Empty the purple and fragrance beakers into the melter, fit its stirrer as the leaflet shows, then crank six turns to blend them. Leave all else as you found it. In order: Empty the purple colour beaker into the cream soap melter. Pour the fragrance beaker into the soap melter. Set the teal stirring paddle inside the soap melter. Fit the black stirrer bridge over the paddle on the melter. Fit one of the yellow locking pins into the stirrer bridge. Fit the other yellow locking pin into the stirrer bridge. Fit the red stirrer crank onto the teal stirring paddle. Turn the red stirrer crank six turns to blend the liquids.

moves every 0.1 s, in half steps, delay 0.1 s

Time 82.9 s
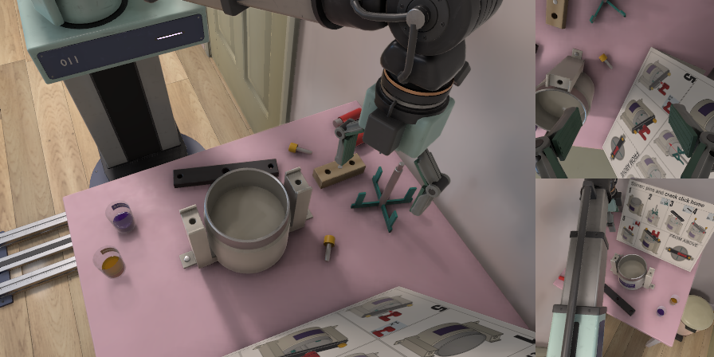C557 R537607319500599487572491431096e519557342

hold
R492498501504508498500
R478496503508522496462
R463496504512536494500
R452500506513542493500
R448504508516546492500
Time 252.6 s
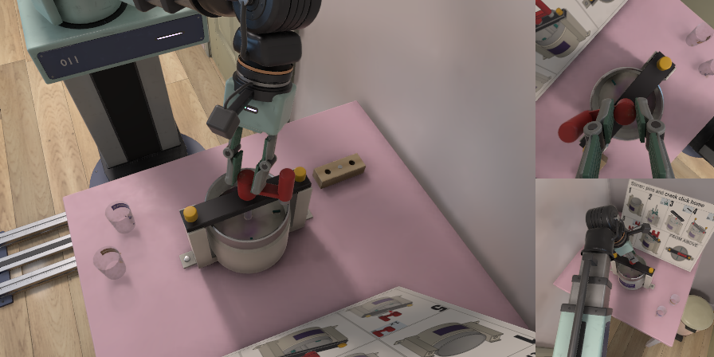C557 R497617327486592463408501539025e487571365

hold
hold
hold
hold
hold
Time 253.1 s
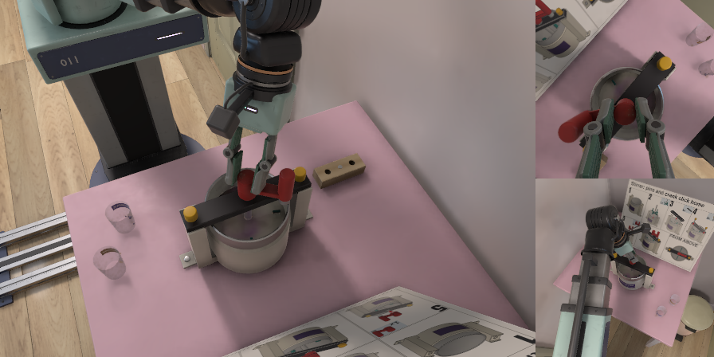C557 R497617327486592463408501539025e487571365

hold
hold
hold
hold
hold
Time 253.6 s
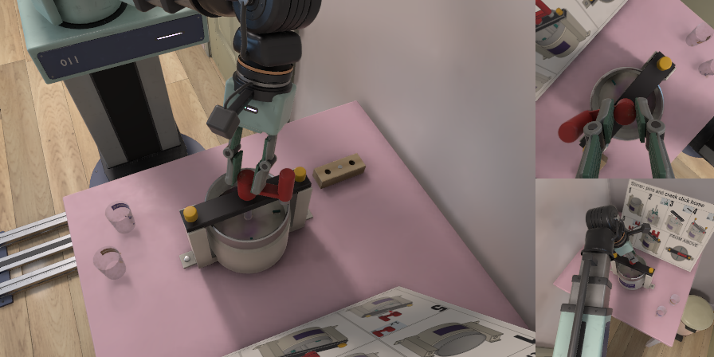C557 R497617327486592463408501539025e487571365

hold
hold
hold
hold
hold
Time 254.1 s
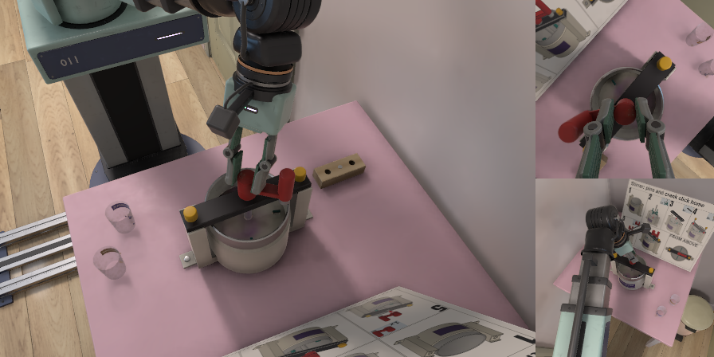C557 R497617327486592463408501539025e487571365

hold
hold
hold
hold
hold
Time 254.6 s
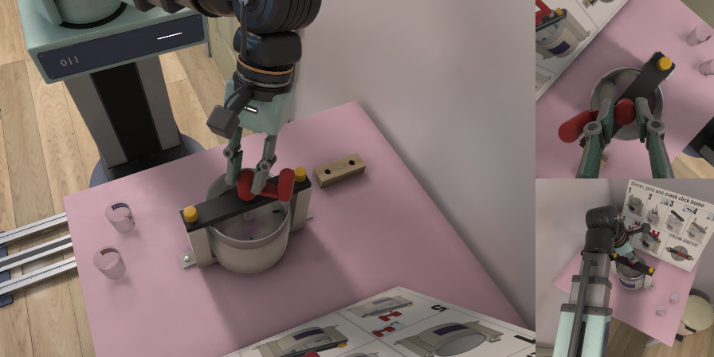C557 R497617327486592463408501539025e487571365

hold
hold
hold
hold
hold
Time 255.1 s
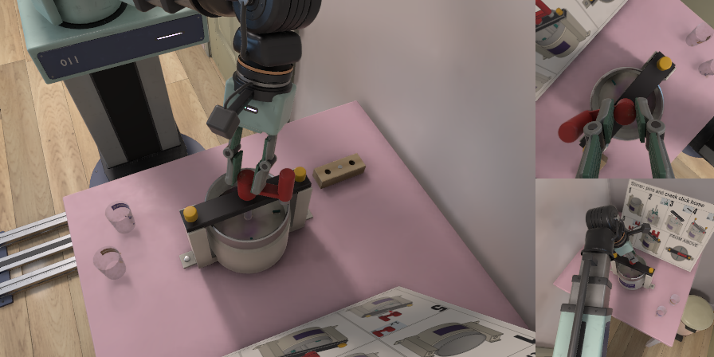C557 R497617327486592463408501539025e487571365

hold
hold
hold
hold
hold
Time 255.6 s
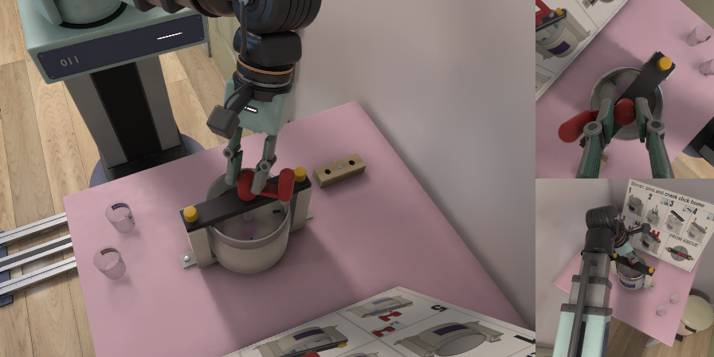C557 R497617327486592463408501539025e487571365

hold
hold
hold
hold
hold
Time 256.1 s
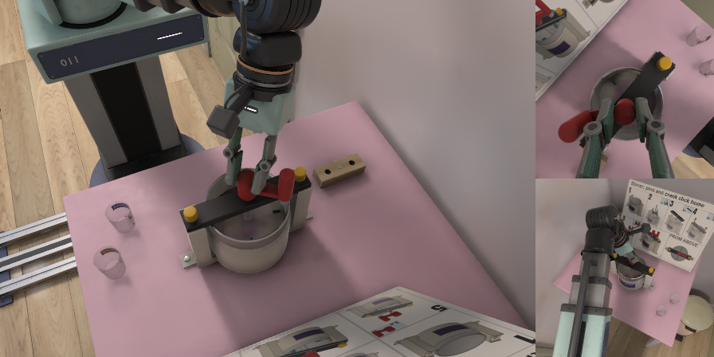C557 R497617327486592463408501539025e487571365

hold
R500502500
R500506500
R500506500
R500504500500500500514
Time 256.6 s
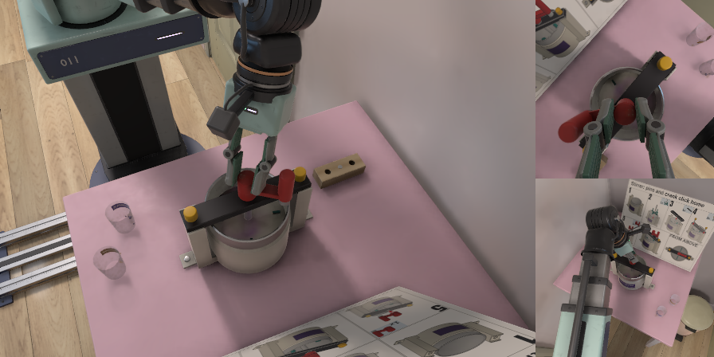C557 R497618327486592463408501539025e487572365

R500502500
hold
hold
R500498500
R500478500
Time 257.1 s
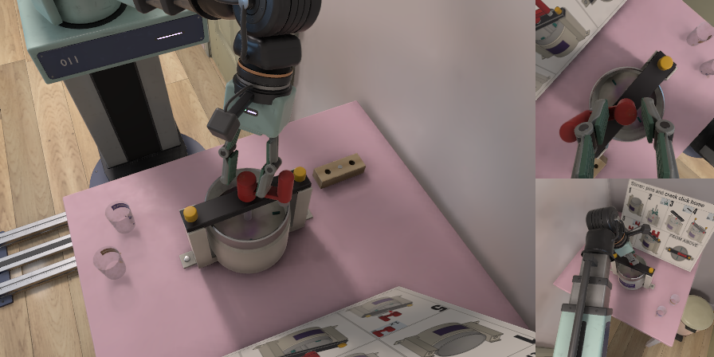C557 R497618327486592463408501539039e487572365

R503458505500500500461
R521444525
R544446545
R567468540
R578494523
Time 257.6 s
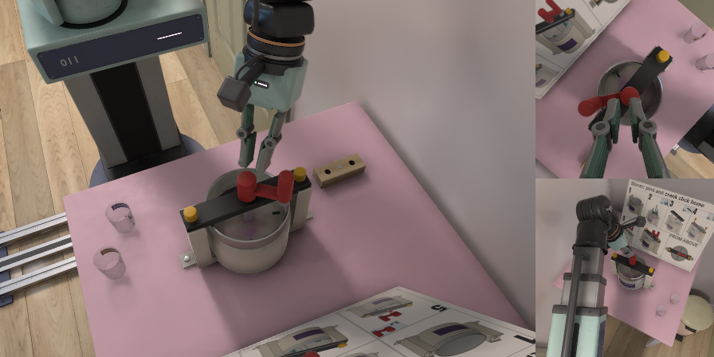C557 R502609333486592463408502539000e493565369

R561524507
R534542502
R512536501
R502522501
hold
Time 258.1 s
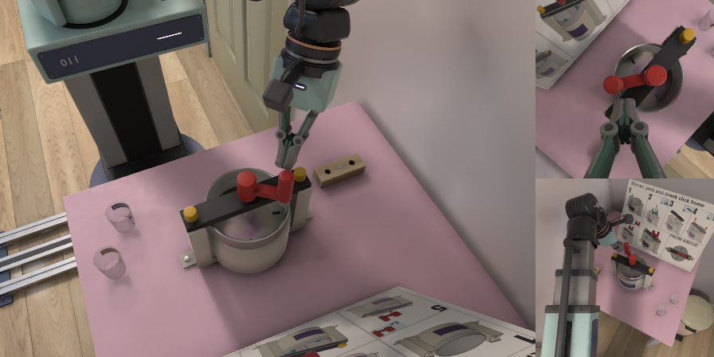C557 R510615334486592463408501539000e500569370

hold
hold
hold
hold
hold
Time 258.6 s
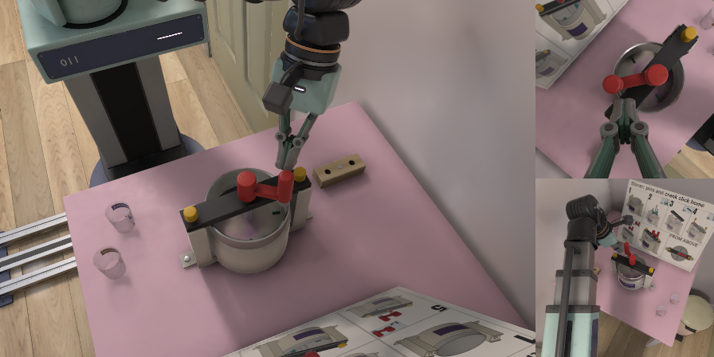C557 R510615334486592463408501539000e499569370

hold
hold
hold
hold
hold
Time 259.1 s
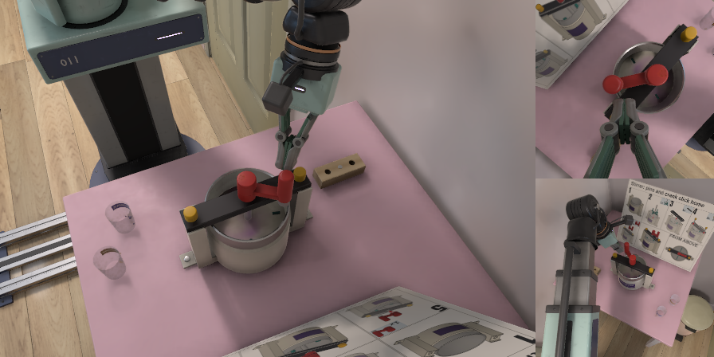C557 R510615334486592463408501539000e499569370

hold
hold
hold
hold
hold
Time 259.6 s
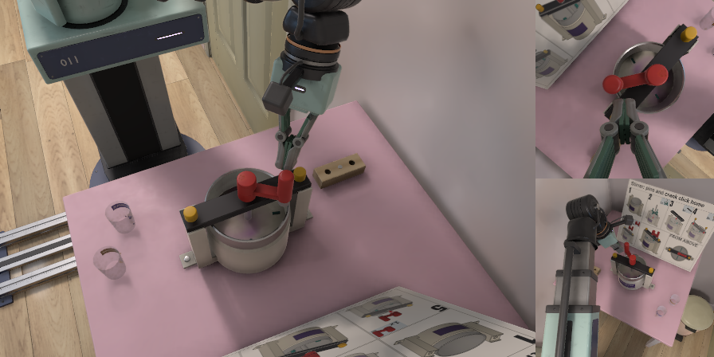C557 R510615334486592463408501539000e499569370

hold
hold
hold
hold
R506500489
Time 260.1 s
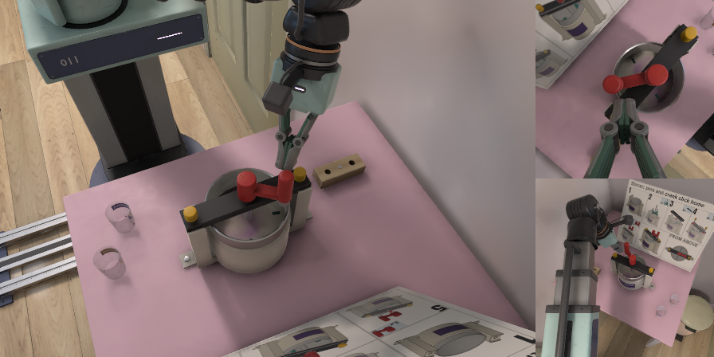C557 R510615334486592463408501539000e499569370

R510500475
R511500450
R506500431
R484500414
R457500405
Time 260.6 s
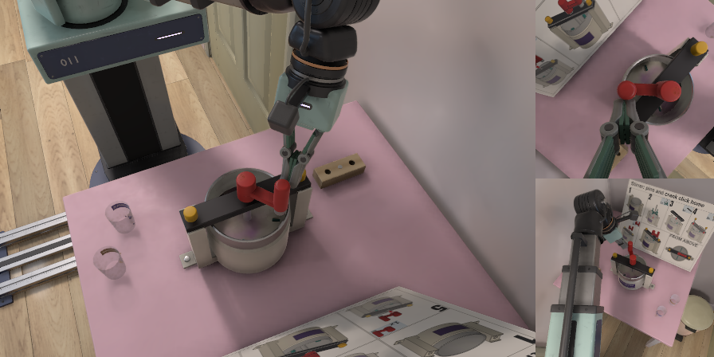C557 R511615323486592464408501539000e501569360

R426500416
R400500439
R386500479
R384500515
R397500554
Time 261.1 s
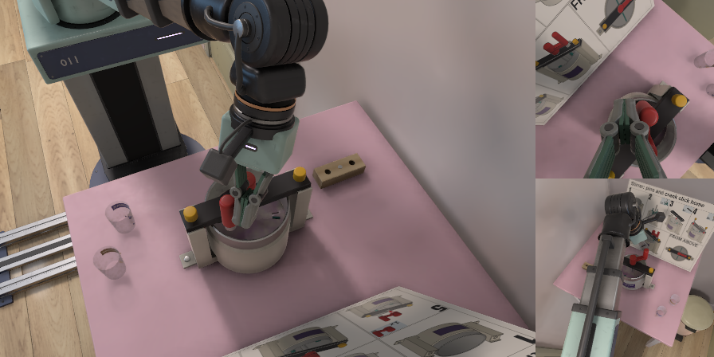C557 R492615313486592464408502539000e484569352

R417500583
R450500606
R485502616
R526502612
R559502600
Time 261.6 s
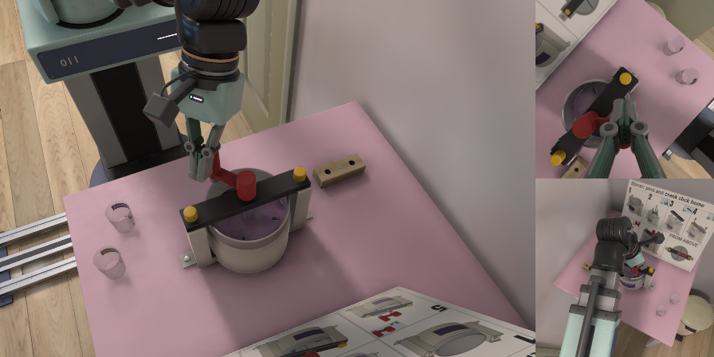C557 R483615333486592463408502539000e475570372

R590500573
R609500543
R617500500
R614502465
R594500429
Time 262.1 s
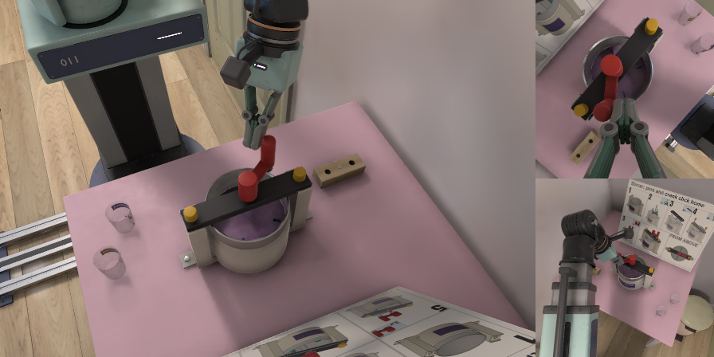C557 R504615341486592463408501539000e493570376

R569500406
R531500389
R495500384
R454500393
R422500411
